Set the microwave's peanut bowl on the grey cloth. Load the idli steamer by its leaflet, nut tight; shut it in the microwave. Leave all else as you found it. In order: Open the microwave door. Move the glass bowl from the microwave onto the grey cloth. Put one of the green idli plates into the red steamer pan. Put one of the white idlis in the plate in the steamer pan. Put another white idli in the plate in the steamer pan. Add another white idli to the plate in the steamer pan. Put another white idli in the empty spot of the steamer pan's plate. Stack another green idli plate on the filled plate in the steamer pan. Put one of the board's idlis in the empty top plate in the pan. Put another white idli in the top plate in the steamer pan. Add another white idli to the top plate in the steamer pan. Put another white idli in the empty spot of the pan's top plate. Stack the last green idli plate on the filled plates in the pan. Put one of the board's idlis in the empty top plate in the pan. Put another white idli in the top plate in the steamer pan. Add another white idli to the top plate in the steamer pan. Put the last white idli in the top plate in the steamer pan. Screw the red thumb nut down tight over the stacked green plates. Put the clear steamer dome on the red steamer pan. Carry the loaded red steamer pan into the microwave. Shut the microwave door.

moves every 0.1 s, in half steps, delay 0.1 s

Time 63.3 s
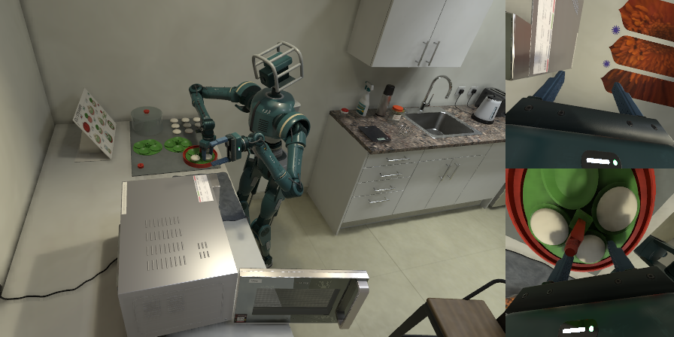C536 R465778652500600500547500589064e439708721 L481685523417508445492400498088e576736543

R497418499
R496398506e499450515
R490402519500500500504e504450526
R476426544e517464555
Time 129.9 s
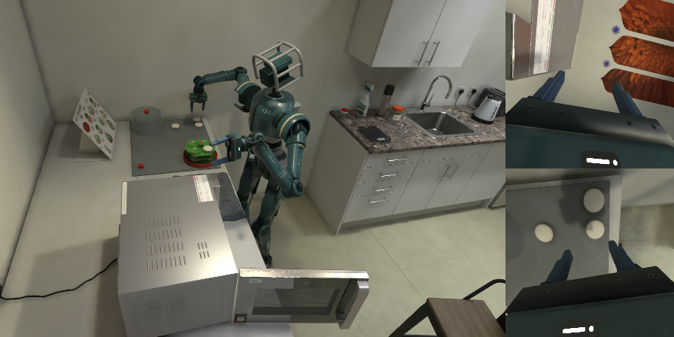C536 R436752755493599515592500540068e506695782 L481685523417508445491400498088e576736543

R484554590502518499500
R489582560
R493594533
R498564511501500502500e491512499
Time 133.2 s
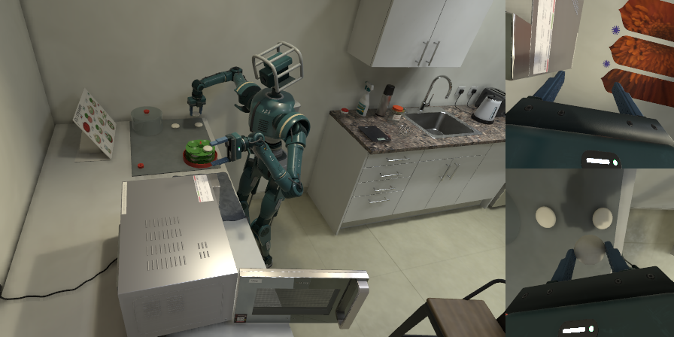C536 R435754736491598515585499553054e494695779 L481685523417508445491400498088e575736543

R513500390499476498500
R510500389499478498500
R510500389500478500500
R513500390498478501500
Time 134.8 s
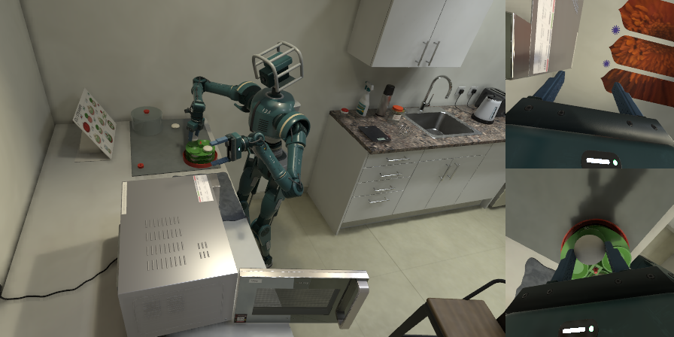C536 R442754663485598508547500588054e443700733 L481685524417508445492400498088e576736543

R501522502
R501542502498498501500
R501542502
R503528501500500500510
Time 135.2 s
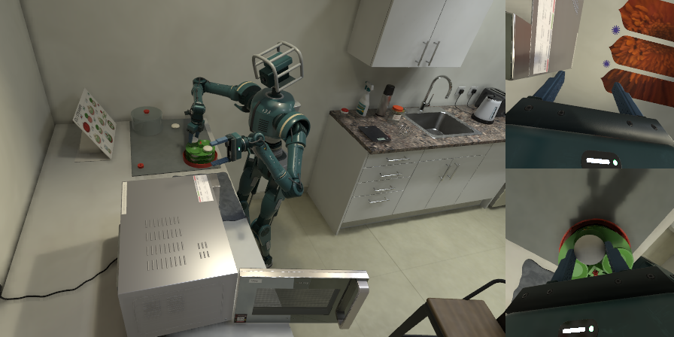C536 R442759663485598508546500589054e443702733 L481685523417508445492400498088e576736543

hold
hold
R499500498
R499496503
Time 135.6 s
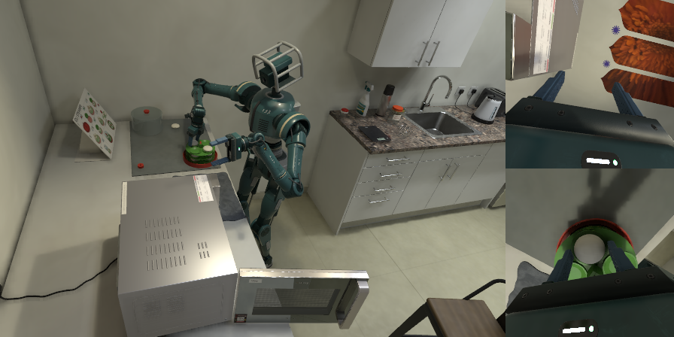C536 R442762664485598508546500589064e443703733 L481685523417508445491400498088e576736543

R498474522499494498500
R497454548499488496504
R494464579499480496500
R494488601500474494500
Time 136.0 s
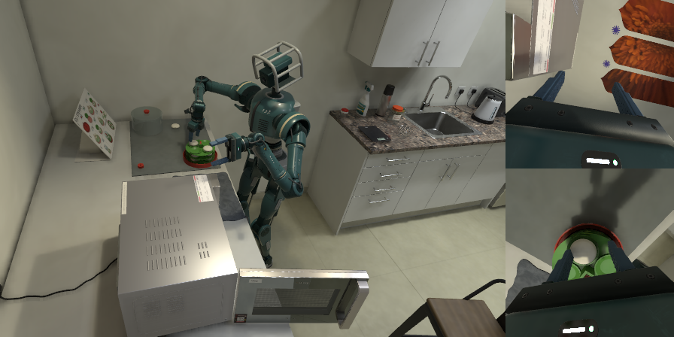C536 R442756670486599506541500591068e445701739 L481685523417508445492400498088e576736543

R494500612502472493500
R494500612500472494500
R494500612500472494500
R494500612500472494500
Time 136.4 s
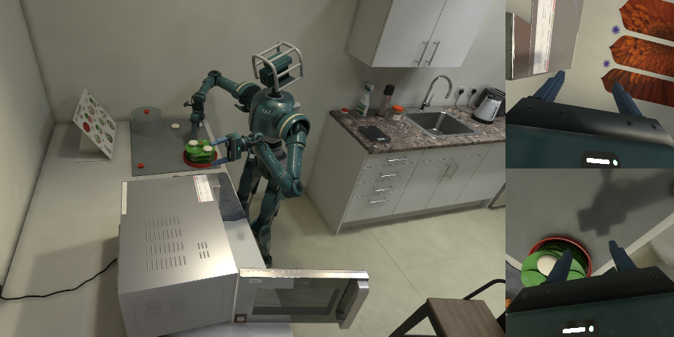C536 R441756697489599503519499598068e468698767 L481685523417508445492400498088e576736543

R492500612500470494500e606490568
R492500612500470494500e602496552
R494502612500472494500
R494502612500472494500
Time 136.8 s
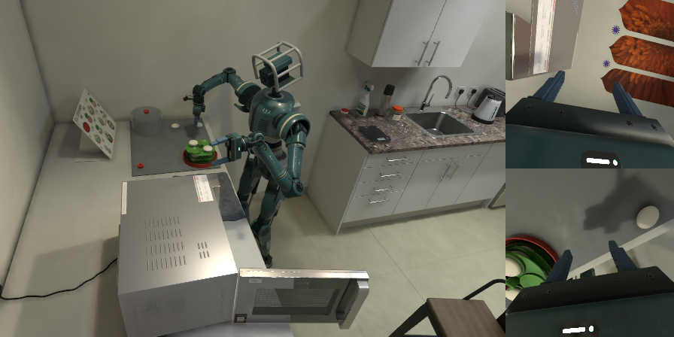C536 R440756721494600500498500600068e491696778 L481685523417508445492400498088e576736543

R493500614502470495500
R492502612502470495500e563496514
R495516607502470493500e549500509
R495534598500470494500e532502505
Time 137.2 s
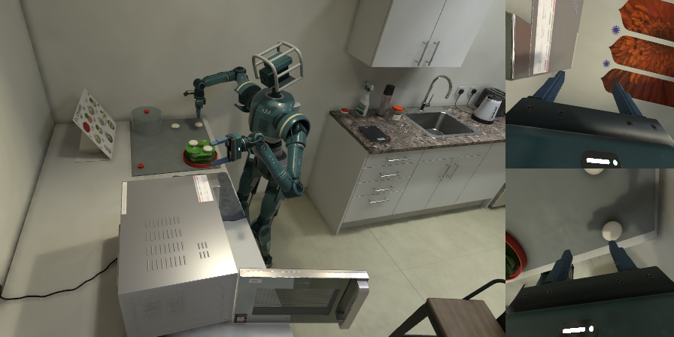C536 R439757744498600500477500597068e505695781 L481685523417508445492400498088e576736543

R496564572500480496500e511500502
R499584541e496502500
R500562517
R500522504
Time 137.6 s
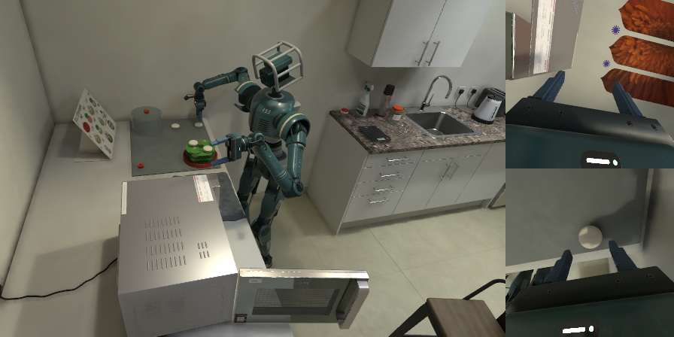C536 R439771755501600499468501595068e505695782 L480686523417508445491400498088e575737543

hold
hold
hold
R497530497
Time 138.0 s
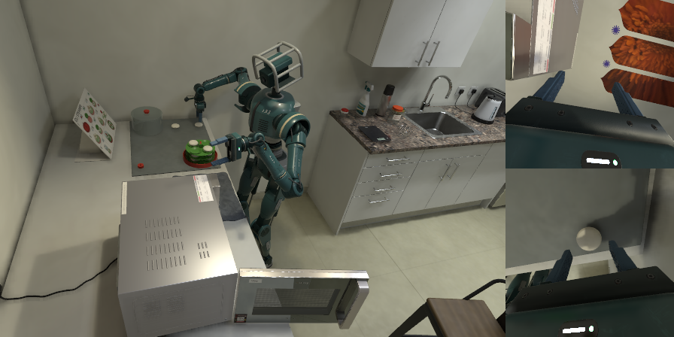C536 R439771755500600500468500595068e505695782 L481685523417508445492400498088e575736543

R497558497
R499560496
R500542500
R500522500
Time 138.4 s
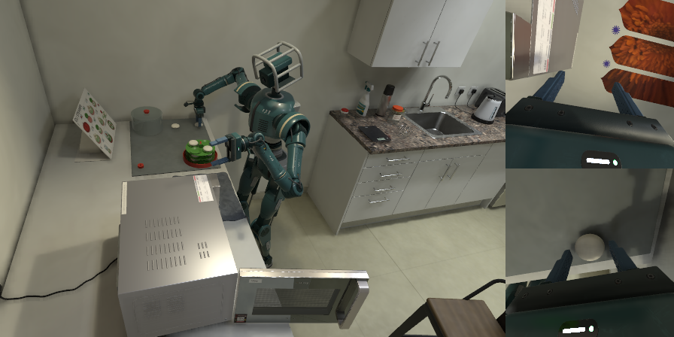C536 R438782754500600500468500595068e501696781 L480685524417508445491400498088e575736543

hold
hold
R500500500500498500483
hold
hold
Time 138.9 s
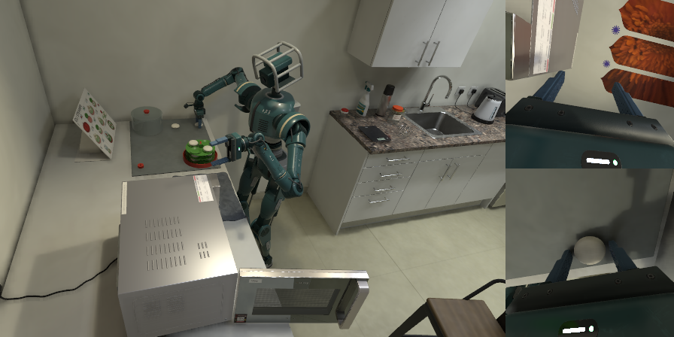C536 R438783754500600500468500595063e500696781 L481685523417508445492400498088e575736543

hold
hold
hold
R500492500500500500494
R499452498e519500504
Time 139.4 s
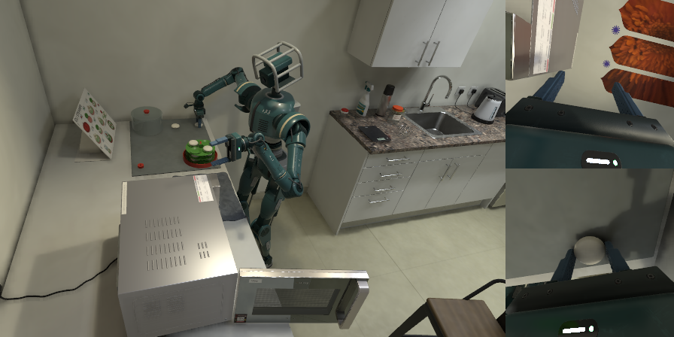C536 R438783754500600500468500595055e500695781 L481685523417508445491400498088e575736543

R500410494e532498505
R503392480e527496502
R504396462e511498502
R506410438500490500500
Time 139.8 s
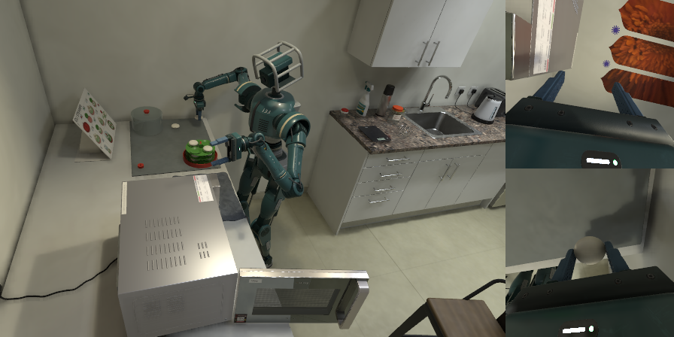C536 R439762750500600500468500595054e506695782 L481686523417509445491400498088e575737543

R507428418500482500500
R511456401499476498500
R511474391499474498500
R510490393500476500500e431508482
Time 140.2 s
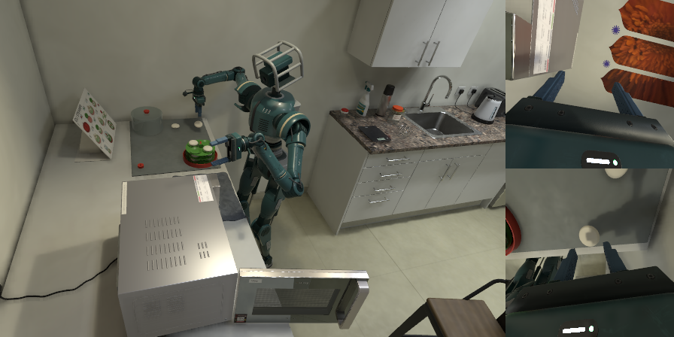C536 R440751731500600500453500588049e496695780 L481685523417508445492400498088e576736543

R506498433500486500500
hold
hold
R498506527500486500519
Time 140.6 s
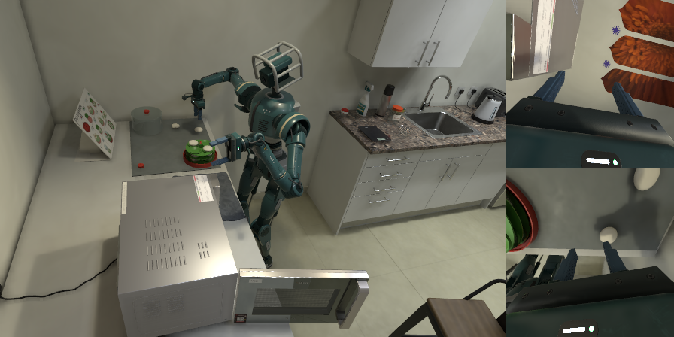C536 R441751722500600500448500585049e490696778 L481685524417508445492400498088e575736543

R494516550500472500500
R493538554498472501500
R494560545498478501500
R496580529500488500500e508500503
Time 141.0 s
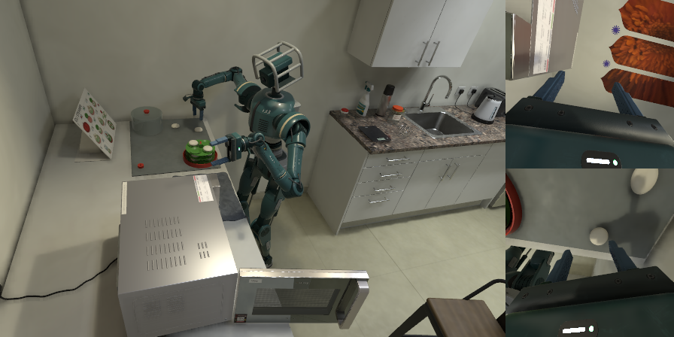C536 R440757731500600500434500575068e496695780 L481685524417508445492400498088e575736543

R499588515e490504497
R500558504
R501520502500500500500
hold
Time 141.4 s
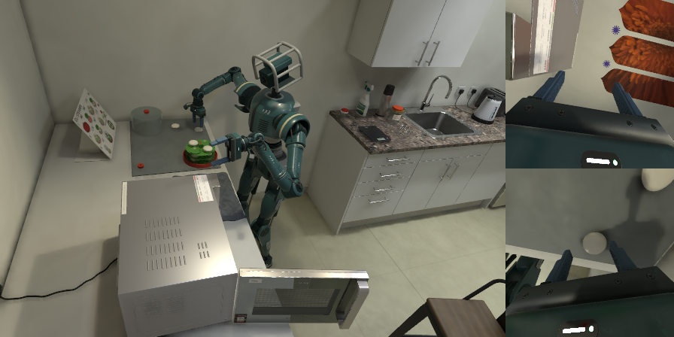C536 R440771734500600500431500573068e495695780 L480685523417508445491400498088e575737543

hold
R500500500
hold
R501504502
R504528516
R505554528
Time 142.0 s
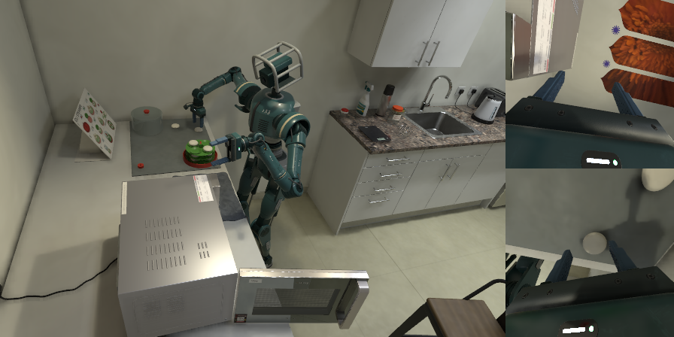C536 R440771734500600500431500573068e495694780 L481685523417508445492400498088e575737543

R504558522
R501548508
R500526500
R499508498
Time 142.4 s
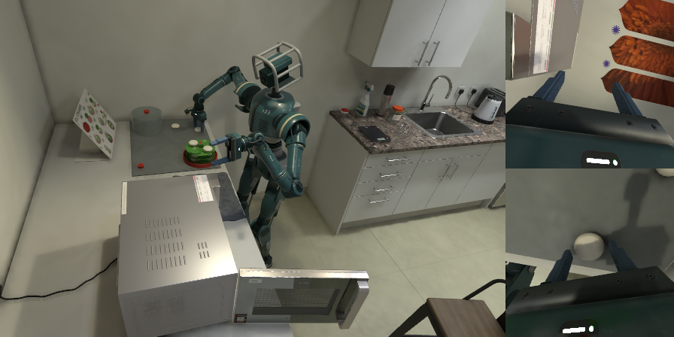C536 R440782738500600500431500573068e494694779 L481685524417508445491400498088e575737543

hold
R500500500500500500483
hold
hold
